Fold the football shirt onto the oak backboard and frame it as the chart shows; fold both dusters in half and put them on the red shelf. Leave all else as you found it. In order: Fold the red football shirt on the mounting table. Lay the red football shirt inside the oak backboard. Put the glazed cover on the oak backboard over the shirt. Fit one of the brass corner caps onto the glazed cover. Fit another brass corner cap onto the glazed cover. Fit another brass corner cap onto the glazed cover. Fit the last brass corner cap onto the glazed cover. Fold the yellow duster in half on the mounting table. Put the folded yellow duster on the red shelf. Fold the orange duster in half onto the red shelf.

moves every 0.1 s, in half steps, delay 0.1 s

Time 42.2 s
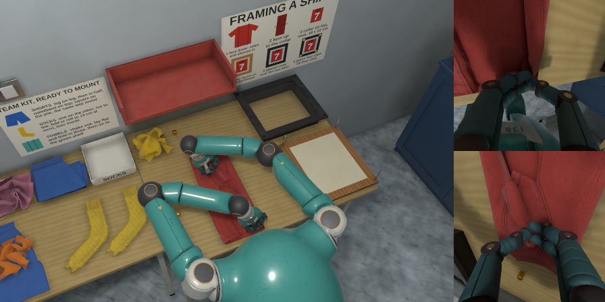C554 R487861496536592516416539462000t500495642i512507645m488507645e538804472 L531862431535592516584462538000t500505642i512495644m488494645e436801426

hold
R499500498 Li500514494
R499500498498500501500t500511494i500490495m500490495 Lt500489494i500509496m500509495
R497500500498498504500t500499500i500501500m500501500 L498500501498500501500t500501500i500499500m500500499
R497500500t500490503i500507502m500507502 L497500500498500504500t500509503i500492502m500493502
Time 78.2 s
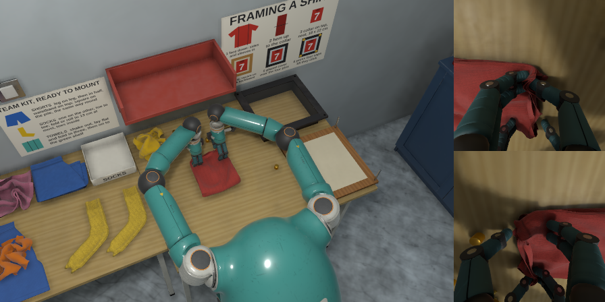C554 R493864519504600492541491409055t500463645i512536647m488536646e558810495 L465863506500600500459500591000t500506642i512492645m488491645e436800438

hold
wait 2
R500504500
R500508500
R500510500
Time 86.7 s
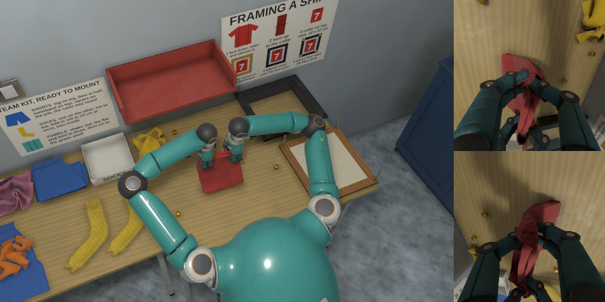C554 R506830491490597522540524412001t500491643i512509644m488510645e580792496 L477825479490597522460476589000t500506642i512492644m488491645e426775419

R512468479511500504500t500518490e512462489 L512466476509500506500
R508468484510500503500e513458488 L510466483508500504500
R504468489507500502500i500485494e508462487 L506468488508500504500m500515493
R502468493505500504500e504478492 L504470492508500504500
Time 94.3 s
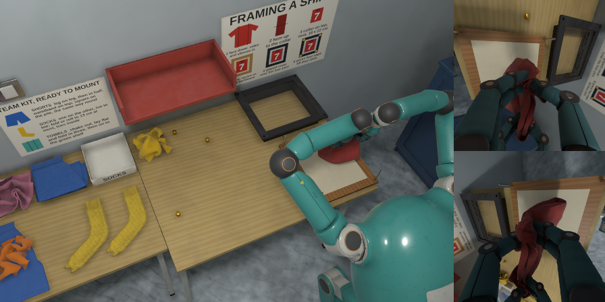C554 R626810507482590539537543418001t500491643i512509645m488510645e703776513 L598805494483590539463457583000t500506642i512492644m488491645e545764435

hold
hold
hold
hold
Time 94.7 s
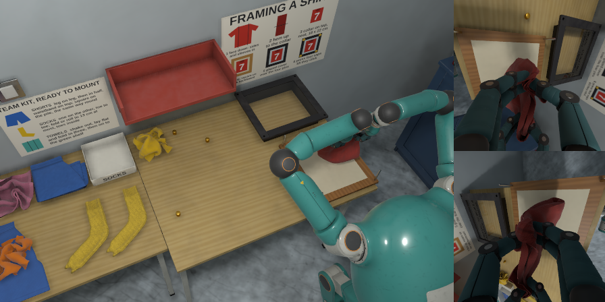C554 R626810507482590539537543418001t500491643i512509645m488510645e702776513 L598805494483590539463457583000t500506642i512492644m488491645e545764435

hold
hold
hold
hold
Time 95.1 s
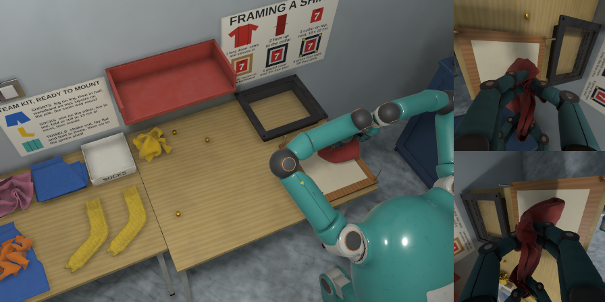C554 R626810507482590539537543418001t500491643i512509645m488510645e703776513 L598805494483590539463457583000t500506642i512492644m488491645e545764435

hold
hold
hold
hold
R496500508 L498500507
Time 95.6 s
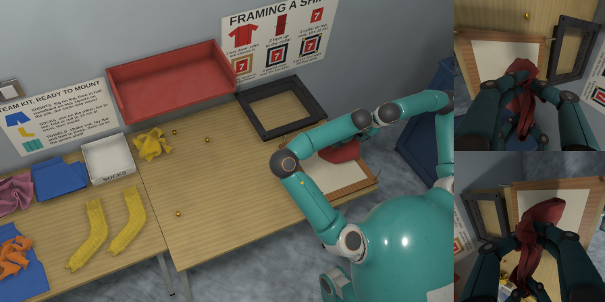C554 R626810507482590539537543418001t500491643i512509645m488510645e702776513 L598805494483590539463457583000t500506642i512492644m488491645e545764435

R493500518500498500500 L494500515500498500500
R491502522502496499500 L492502519502496499500
R490502523502496499500 L492502519500496497500
R488502521502496499500 L492502519500496497500
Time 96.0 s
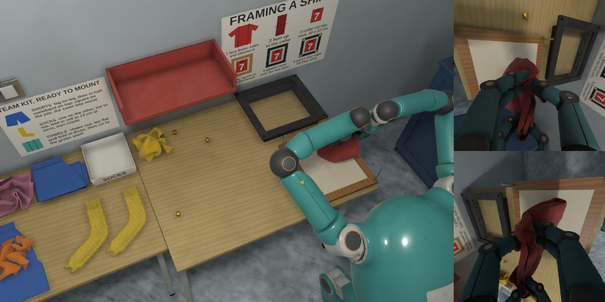C554 R625811510482590539539543418001t500491643i512509645m488510645e702777513 L597805497482590539462457582000t500506642i512492644m488491645e545765436

R488502521 L491502522
R488502524500496497500 L491504522502496499500
R486504528 L491504522
R486504531502496499500 L491504524502496499500
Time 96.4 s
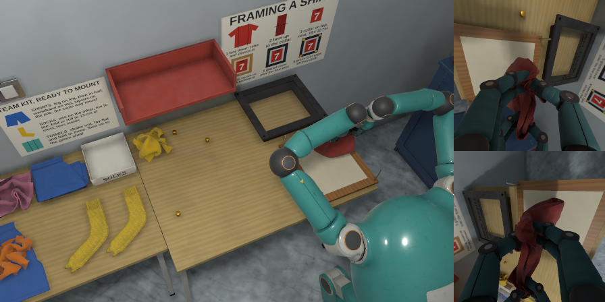C554 R623811515483591539541542420001t500491643i512509645m488510645e701778514 L595806502483591539459458581000t500506642i512492644m488491645e545766437

R486506531502494499500 L489504526502494499500
R484508532502494499500 L488506527500494497500
R484508535502494499500 L489508528500494497500
R483508538502494499500 L487508530502494499500
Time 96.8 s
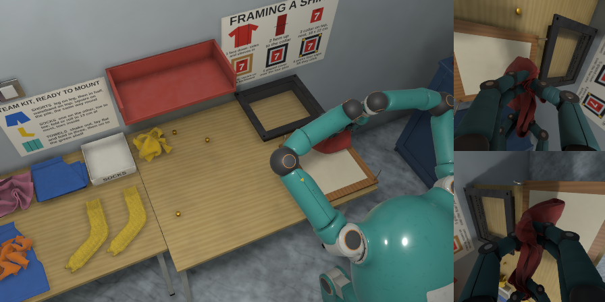C554 R620812521482590539544542421001t500491643i512509645m488510645e699780515 L593806506482590539456457579000t500506642i512492644m488491645e546768439

R482510539502494499500e488504501 L488508531502494499500
R479512541500494497500e486504501 L487510532502494496500
R478512544502492496500 L485512534502492496500
R476516548503492498500 L482514536502492496500
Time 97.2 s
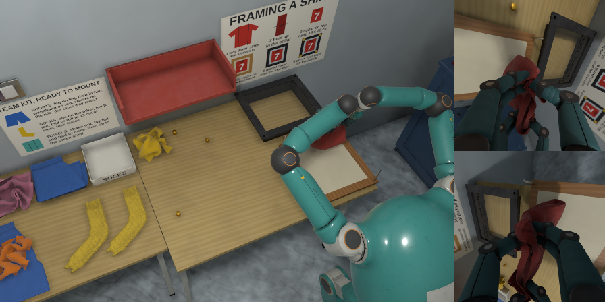C554 R616815531483591538549542424001t500491643i512509645m488510645e697782515 L590809514483591539451458576000t500506642i512492644m488491645e547770442

R474520552503492498500 L485516539503492498500
R474524552503490498500m500484493 L486520538503492498500
R477526545502490496500 L487522532502490496500
R482530533502492499500 L490528523502492496500e502510509
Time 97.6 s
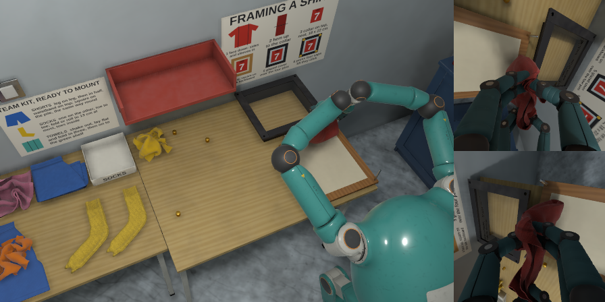C554 R611819542483591539556541428001t500491643i512509645m488509645e692786516 L586812522482590539445458572000t500506642i512492644m488491645e548773445

R490534517502494499500 L494534512502494496500e498508504
R500540500 L500540497502496499500
R506542485 L506544488
R514530472500504503500 L510536477500504503500
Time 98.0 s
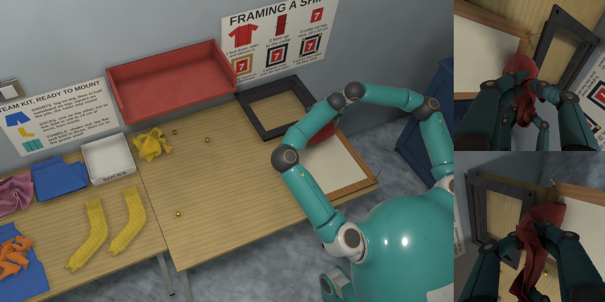C554 R609827547483591538559541431001t500491643i512509645m488509645e691790517 L585820525483591539440459569000t500506642i512492644m488491645e547775446

R519514463500508503500e524498502 L513524468498508504500
R523504455500508503500e520492500 L514516462498510504500
R523502455497508502500e520494500 L515514461498508501500
R521504459497506502500e517494500 L517516462498506501500
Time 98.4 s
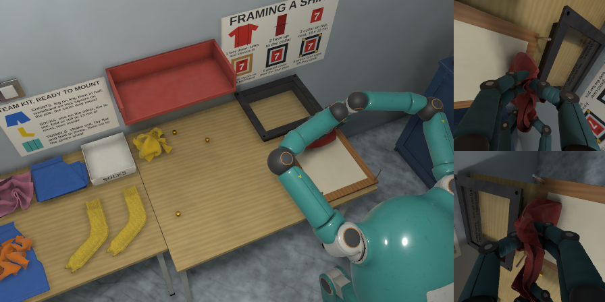C554 R612831539482590539556542428001t500491643i512509645m488509645e695791518 L588826519482590539445458572000t500506642i512492644m488491645e545777445

R518506464498506501500 L515516466498506501500
R516510468498504501500 L513516470498504501500
R516512471498504501500 L511518472498502501500
R515512474 L511518474498502501500
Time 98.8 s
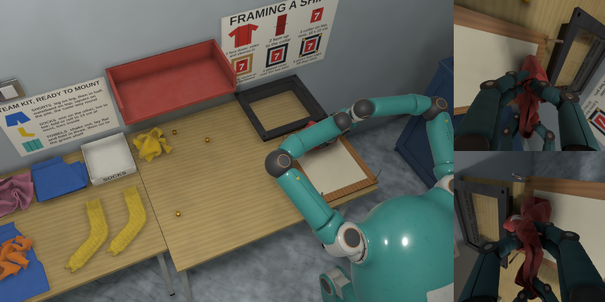C554 R616833531482590539552542426001t500491643i512509645m488509645e699790518 L591829511483591539448458575000t500506642i512492644m488492645e543777443

R512512476 L510516477498502501500
R510512480498502501500 L509516478498502501500
R510514480 L509516478
R510514483 L508514481500502500500
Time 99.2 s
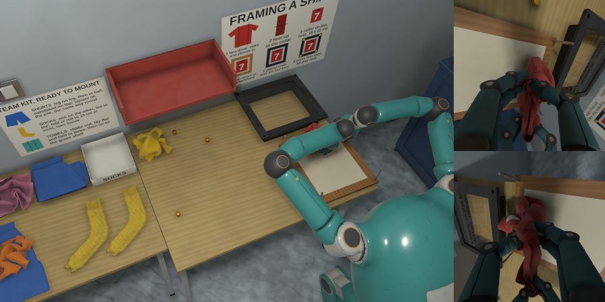C554 R619835525482590539550542424001t500491643i512509645m488509645e701791518 L593833506483591538450458576000t500506642i512492644m488492645e542777442

R508512484500502500500 L507512482
R508512484 L507512482498502501500
R506512485498502501500 L508512484
R504506492 L506508491
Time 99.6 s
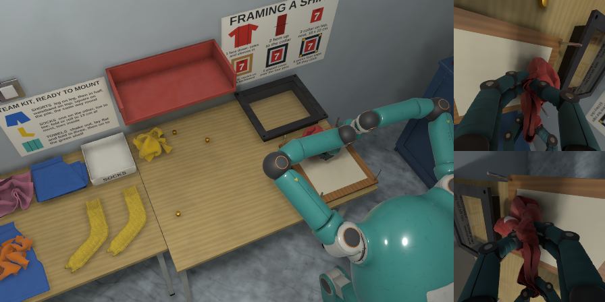C554 R621838521482590539549542424001t500491643i512509645m488509645e702792519 L595836502483591538451458577000t500506642i512492644m488492645e541778442

hold
R500500500
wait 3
R502506493500502500500 L502506493501502502500
R508510487 L506512488
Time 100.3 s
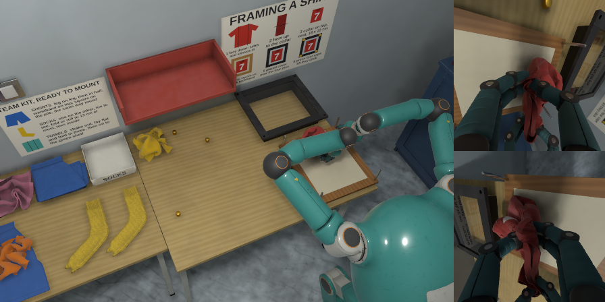C554 R621839520482591538548542423001t500491643i512509645m488509645e702792519 L596837501483591538451459577000t500506642i512492644m488492645e541778442

R508514481500502500500 L508518484500504500500
R510518480500504500500 L508520481498504501500
R512524476498504501500 L508524477500504503500e501500502
R514528472498506501500 L511530474500506503500e502502503
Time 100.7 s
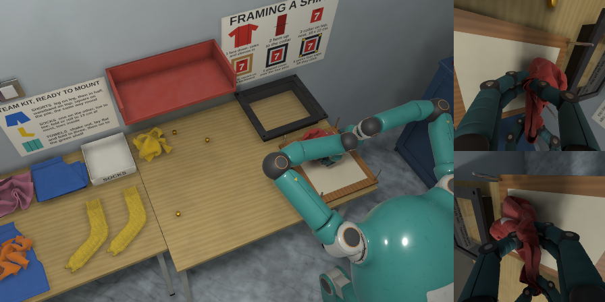C554 R623842517483591539547542422001t500491643i512509645m488509645e702793519 L597841497483591538454458578000t500506642i512492644m488492645e541779443

R516530471498506501500 L512532473500506503500
R513532470498506501500 L511534472498506501500
R512532473500506503500 L511534474498506501500
R514532475500506503500 L510534477500504503500
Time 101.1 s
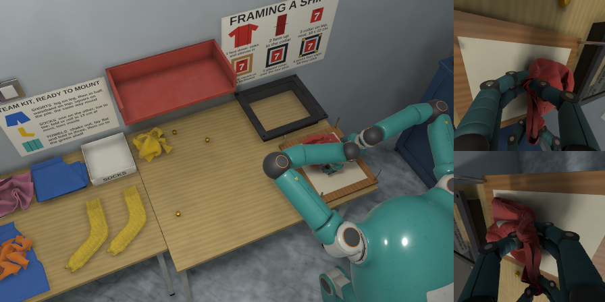C554 R626849510483591539543542420001t500491643i512509645m488509645e702796520 L600848491483590539458457580000t500506642i512492644m488492645e541781444

R512528479498504501500 L508530481500504503500
R510524483498504501500 L506526485498504501500
R508520487e498506501 L504520489498504501500
R506516488498502501500e498504501 L506516491
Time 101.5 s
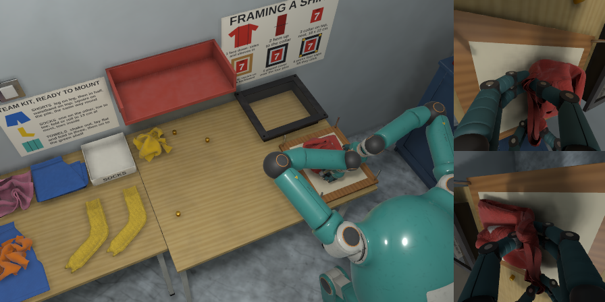C554 R628855505483591539539542418001t500491643i512509645m488509645e701799520 L602854487482590539461457582000t500506642i512492644m488492645e542784446

R502508493 L504510495
R502504499
hold
hold
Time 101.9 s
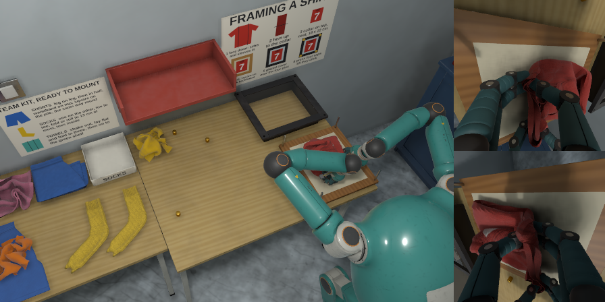C554 R629857504483591538538542418001t500491643i512509645m488509645e701800520 L602857486482590539463457582000t500506642i512492644m488492645e543785447

hold
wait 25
L500504500493500498500
L500510500488500494500
L500512500485500494500
